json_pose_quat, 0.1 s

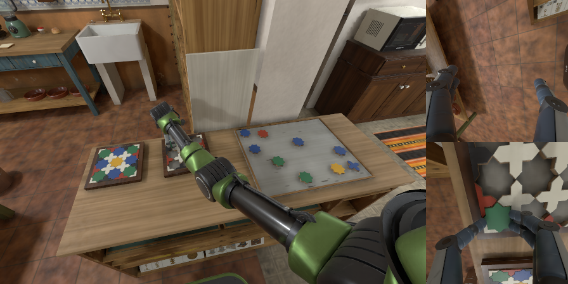R 755 62 841, -2 -1 -100, -100 -4 2, 37, tips 0 -27 145, 12 28 146, -12 27 146. L 166 492 650, 13 42 -90, -27 -85 -44, 126, tips 0 75 145, 12 -74 147, -12 -74 146. Base. Head -12 47. Camera 111 -15 1499, 66 -14 -73, -21 -98 0
{"right": {"position": [0.755, 0.062, 0.841], "rotation": [0.010, 0.722, -0.692, -0.006], "gripper": 0.037, "thumb": [0.000, -0.027, 0.145], "index": [0.012, 0.028, 0.146], "middle": [-0.012, 0.027, 0.146]}, "left": {"position": [0.166, 0.492, 0.650], "rotation": [0.224, -0.962, 0.150, -0.035], "gripper": 0.126, "thumb": [0.000, 0.075, 0.145], "index": [0.012, -0.074, 0.147], "middle": [-0.012, -0.074, 0.146]}, "base": [0.000, 0.000, 0.000], "head": [-0.210, 0.822]}

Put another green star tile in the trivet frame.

{"right": {"position": [0.755, 0.062, 0.842], "gripper": 0.022, "thumb": [0.000, -0.026, 0.145], "index": [0.012, 0.026, 0.146], "middle": [-0.012, 0.026, 0.146]}, "left": {"index": [0.012, -0.074, 0.146]}}
